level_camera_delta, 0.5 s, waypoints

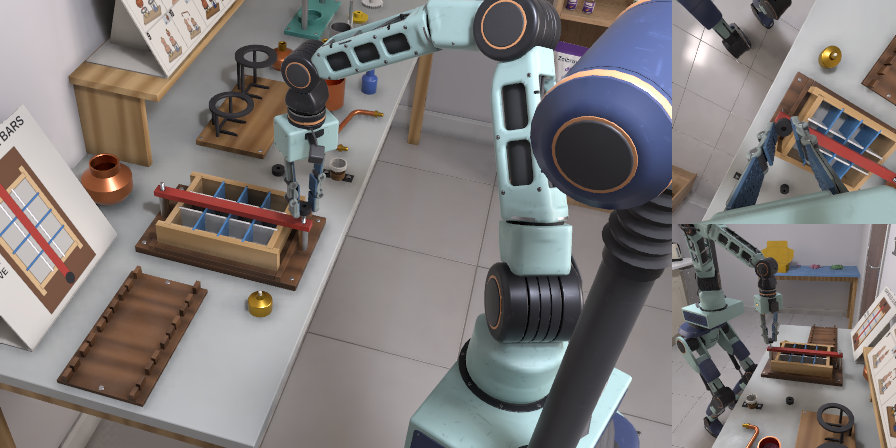R -7 916 1079, 1 100 -1, -88 0 -48, 26. Base. Camera 1807, 4 67 74, 100 -6 0

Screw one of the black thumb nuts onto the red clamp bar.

R501514501500500501474
